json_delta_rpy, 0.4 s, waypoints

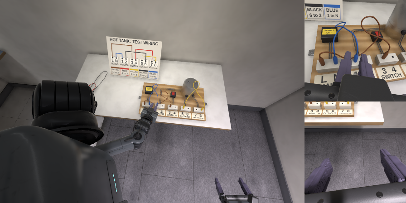R 494 -102 1062, 33 68 -65, 94 -32 14, 94. L 316 411 967, 57 69 -44, 76 -65 -5, 18. Base. Head 71 63. Camera 181 60 1770, 15 43 -89, 95 -33 0

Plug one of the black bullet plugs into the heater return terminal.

{"right": {"position": {"x": -0.4, "y": 0.7, "z": -0.4}}, "left": {"position": {"x": -52.6, "y": 19.1, "z": 84.4}, "rotation": {"roll": 3.3, "pitch": -0.5, "yaw": -0.9}, "grip": 0.43}, "base": {"forward": -0.1, "left": -0.1, "turn_left": 0.0}, "head": {"pan": -0.1, "tilt": 0.0}}
